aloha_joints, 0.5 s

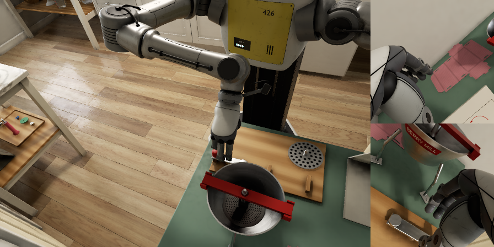R joints 98 27 -81 108 -120 81 -86, 503 104 81, 1 0 -100, 98 21 1, 36, tips 14 24 134, 25 77 136, 7 77 136, -11 44 71. L joints 7 90 40 122 94 -98 34, 449 504 338, 0 0 -100, -100 0 0, 104, tips 9 10 133, 25 -112 135, 6 -113 135, -11 -113 131. Torso joints 597. Base. Camera 860 300 676, -47 -46 -75, -57 81 -14
[0.124, 1.570, 0.690, 2.135, 1.640, -1.719, 0.597, 1.00, 0.009, 0.010, 0.133, 0.025, -0.112, 0.135, 0.006, -0.113, 0.135, -0.011, -0.113, 0.131, 1.716, 0.474, -1.414, 1.890, -2.093, 1.411, -1.495, 0.35, 0.014, 0.024, 0.134, 0.025, 0.077, 0.136, 0.007, 0.077, 0.136, -0.011, 0.044, 0.071, 0.597, 0.000, 0.000, 0.000]

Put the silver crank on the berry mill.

[0.124, 1.571, 0.690, 2.134, 1.640, -1.718, 0.597, 1.00, 0.009, 0.010, 0.133, 0.025, -0.112, 0.135, 0.006, -0.113, 0.135, -0.011, -0.113, 0.131, 1.678, 0.452, -1.449, 1.874, -2.138, 1.384, -1.496, 0.29, 0.014, 0.028, 0.133, 0.025, 0.074, 0.135, 0.007, 0.074, 0.135, -0.011, 0.044, 0.071, 0.597, 0.000, 0.000, 0.000]
